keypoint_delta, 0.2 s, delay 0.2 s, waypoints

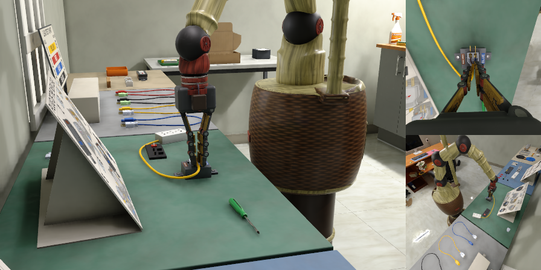R -16 362 1025, 3 100 -3, 97 -2 25, 8. Base. Camera 419, 0 29 96, 100 1 0

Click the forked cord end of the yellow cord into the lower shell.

R503512504490499495498501497 B500499500
